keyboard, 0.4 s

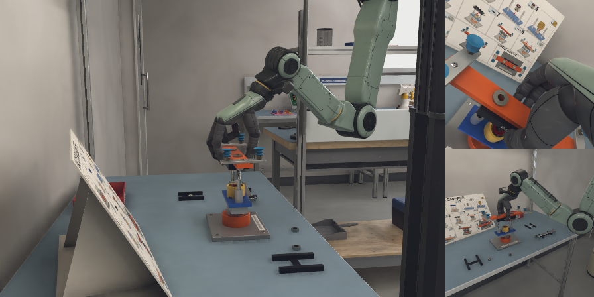R 29 204 1078, 0 100 0, -99 0 -12, 44, tips 19 25 148, 31 88 150, 8 88 150, -13 52 67. Base. Camera 389, 0 17 99, 100 1 0

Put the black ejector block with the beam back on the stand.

> d2 f2 s3 x14
